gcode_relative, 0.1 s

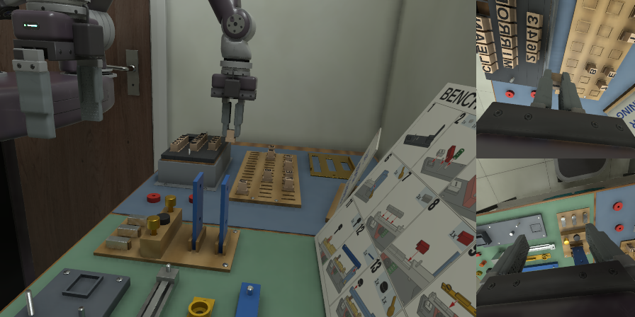R 280 -226 199, 0 0 -100, -1 100 0, 94. L 435 129 119, -2 -4 -100, 100 1 -2, 16. Base. Camera 551 -617 292, -12 95 -30, 99 15 5

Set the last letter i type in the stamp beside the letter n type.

T2 G91 G1 X-18.8 Y13.2 Z0.5 A-0.6 B0.5 C0.0 S0.0
